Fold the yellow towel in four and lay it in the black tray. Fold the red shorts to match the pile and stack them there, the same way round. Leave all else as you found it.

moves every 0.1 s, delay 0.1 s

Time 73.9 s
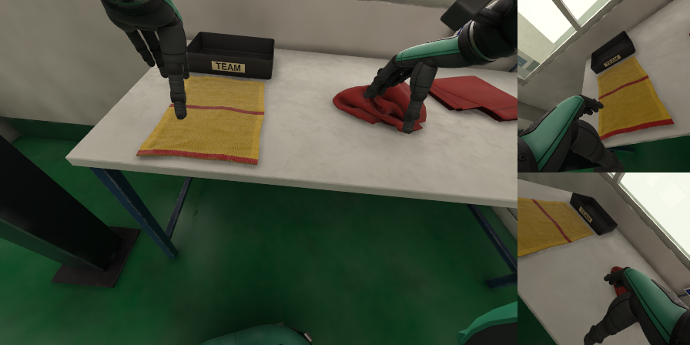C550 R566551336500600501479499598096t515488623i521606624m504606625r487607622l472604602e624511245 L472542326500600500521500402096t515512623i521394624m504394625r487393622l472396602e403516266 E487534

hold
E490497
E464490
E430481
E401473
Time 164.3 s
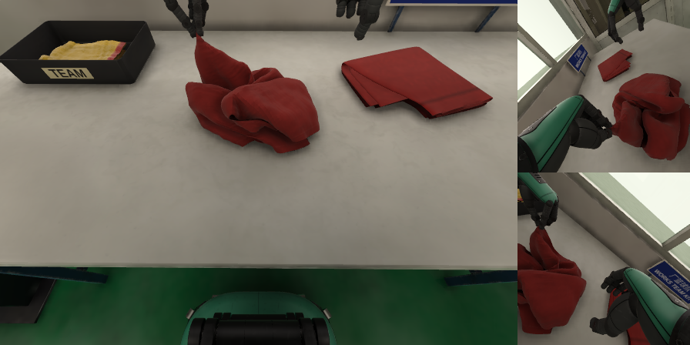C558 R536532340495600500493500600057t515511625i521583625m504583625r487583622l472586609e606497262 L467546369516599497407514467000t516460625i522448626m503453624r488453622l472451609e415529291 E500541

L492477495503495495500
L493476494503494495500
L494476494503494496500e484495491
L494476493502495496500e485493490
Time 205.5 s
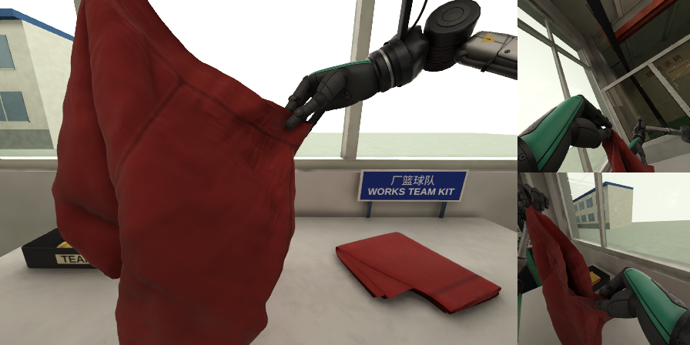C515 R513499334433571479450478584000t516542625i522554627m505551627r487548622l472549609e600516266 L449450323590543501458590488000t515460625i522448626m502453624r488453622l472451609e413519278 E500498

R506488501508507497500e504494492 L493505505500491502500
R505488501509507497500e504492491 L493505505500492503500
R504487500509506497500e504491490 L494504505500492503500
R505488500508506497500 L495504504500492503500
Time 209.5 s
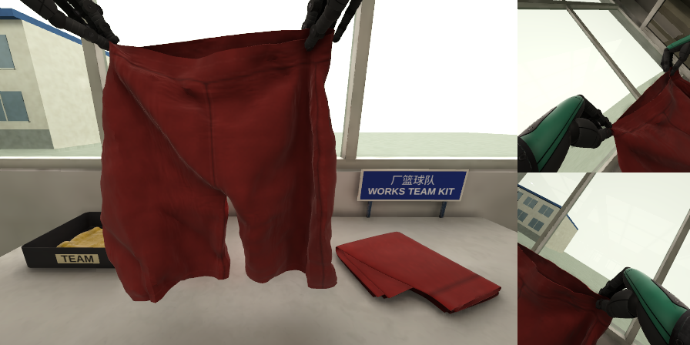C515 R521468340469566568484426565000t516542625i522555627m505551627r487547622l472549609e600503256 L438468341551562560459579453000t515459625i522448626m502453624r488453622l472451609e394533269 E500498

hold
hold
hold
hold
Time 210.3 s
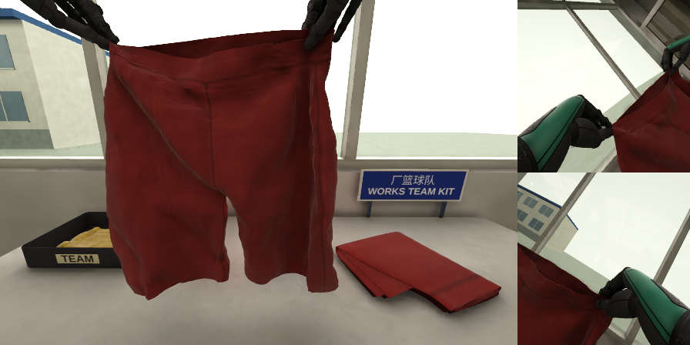C515 R521468340469566568484426565000t516542625i522555627m505551627r487547622l472549609e600503256 L438468341551562560459579453000t515459625i522448626m502453624r488453622l472451609e394533269 E500498

hold
hold
hold
hold
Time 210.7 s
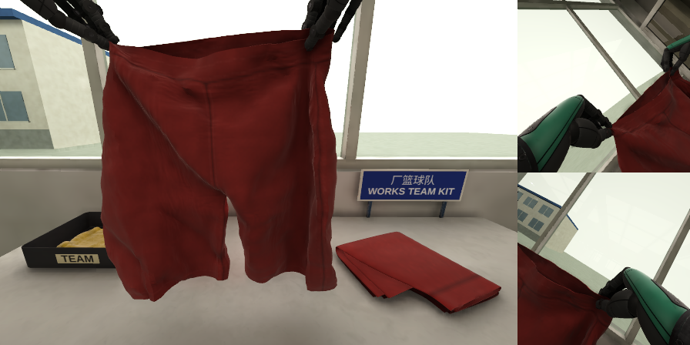C515 R521468340469566568484426565000t516542625i522555627m505551627r487547622l472549609e600503256 L438468341551562560459579453000t515459625i522448626m502453624r488453622l472451609e394533269 E500498

hold
hold
hold
hold
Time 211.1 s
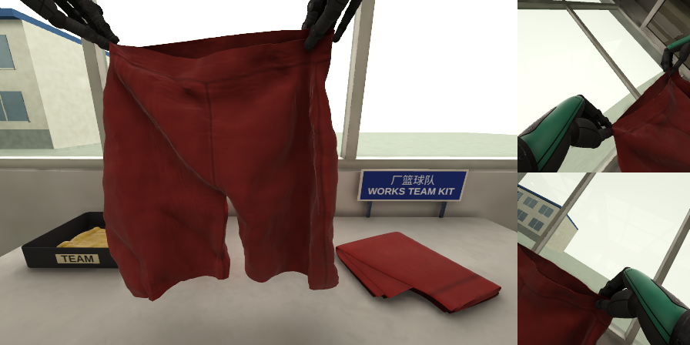C515 R521468340469566568484426565000t516542625i522555627m505551627r487547622l472549609e600503256 L438468341551562560459579453000t515459625i522448626m502453624r488453622l472451609e394533269 E500498

hold
hold
hold
hold
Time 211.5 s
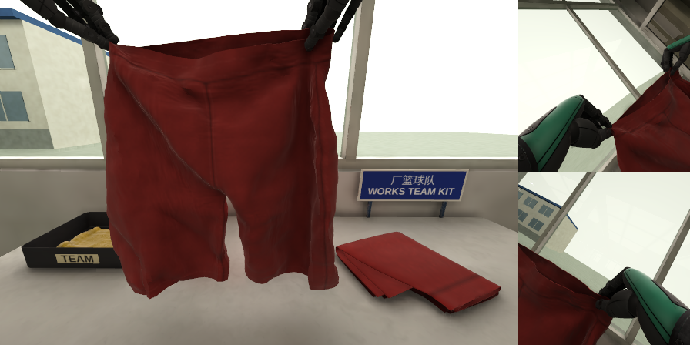C515 R521468340469566568484426565000t516542625i522555627m505551627r487547622l472549609e600503256 L438468341551562560459579453000t515459625i522448626m502453624r488453622l472451609e394533269 E500498

hold
hold
hold
hold
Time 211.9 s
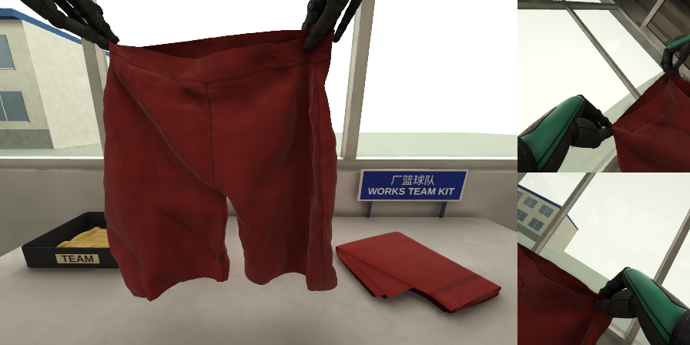C515 R521468340469566568484426565000t516542625i522555627m505551627r487547622l472549609e600503256 L438468341551562560459579453000t515459625i522448626m502453624r488453622l472451609e394533269 E500498

hold
hold
hold
hold
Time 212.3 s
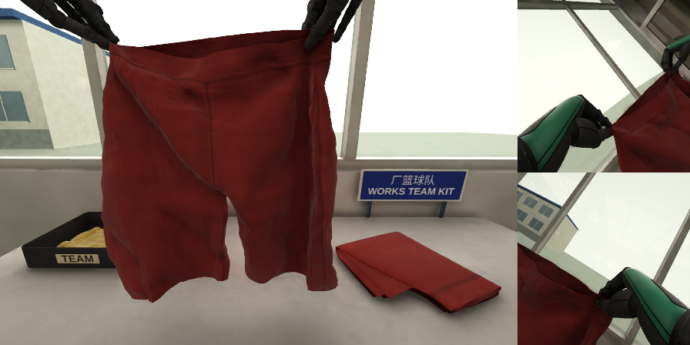C515 R521468340469566568484426565000t516542625i522555627m505551627r487547622l472549609e600503256 L438468341551562560459579453000t515459625i522448626m502453624r488453622l472451609e394533269 E500498

hold
hold
hold
hold
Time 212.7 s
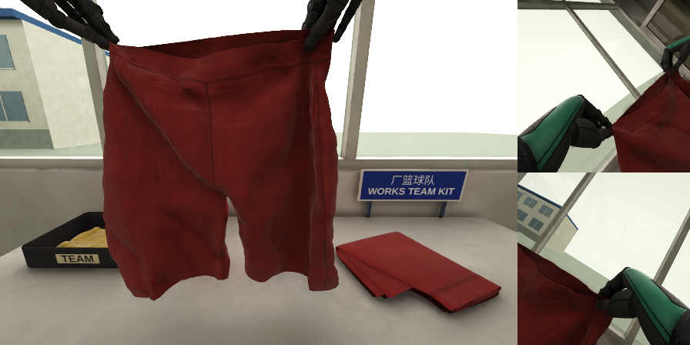C515 R521468340469566568484426565000t516542625i522555627m505551627r487547622l472549609e600503256 L438468341551562560459579453000t515459625i522448626m502453624r488453622l472451609e394533269 E500498

hold
hold
hold
hold
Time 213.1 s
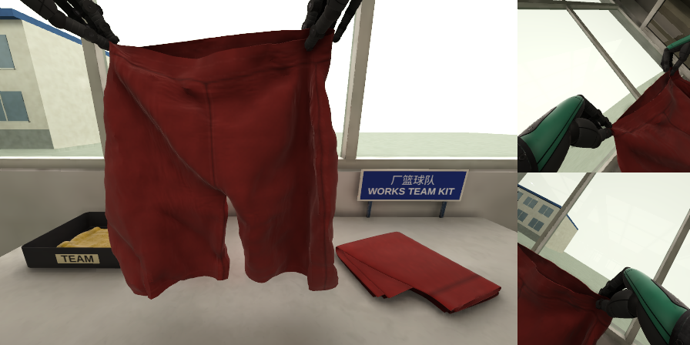C515 R521468340469566568484426565000t516542625i522555627m505551627r487547622l472549609e600503256 L438468341551562560459579453000t515459625i522448626m502453624r488453622l472451609e394533269 E500498

hold
hold
hold
hold
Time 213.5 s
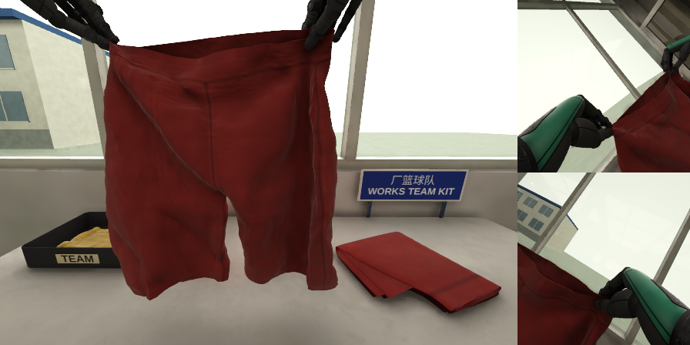C515 R521468340469566568484426565000t516542625i522555627m505551627r487547622l472549609e600503256 L438468341551562560459579453000t515459625i522448626m502453624r488453622l472451609e394533269 E500498

hold
hold
hold
hold
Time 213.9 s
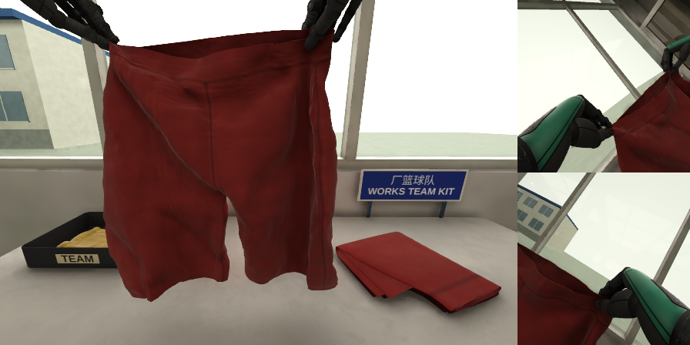C515 R521468340469566568484426565000t516542625i522555627m505551627r487547622l472549609e600503256 L438468341551562560459579453000t515459625i522448626m502453624r488453622l472451609e394533269 E500498

hold
hold
hold
hold
R501499502 L500499502
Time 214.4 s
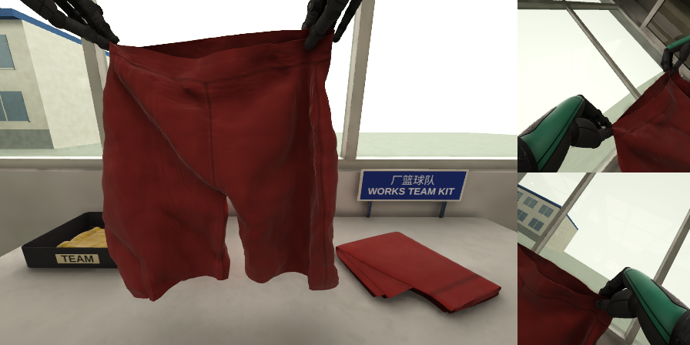C515 R521468340469566568484426565000t516542625i522555627m505551627r487547622l472549609e600503256 L438468341551562560459579453000t515459625i522448626m502453624r488453622l472451609e394533269 E500498

R501499505501500500500 L501499505501499499500
R502500509 L502498509e501498500
R503500513502501500500 L502498513501498499500
R503500516502501500500 L502497516501498499500
